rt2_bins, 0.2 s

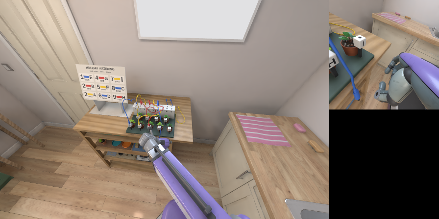R 458 343 926, 33 15 -93, 31 -95 -4, 9, tips 18 28 104, 18 67 105, 6 36 86, -9 32 78, -18 32 70. Base. Head 18 43. Camera 34 199 1686, 70 23 -68, 31 -95 0

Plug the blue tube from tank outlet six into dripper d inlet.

0 129 143 118 148 146 123 232 128 128 128 128 128 128 128 128 128 128 128 128 128 128 128 128 128 128 128 128
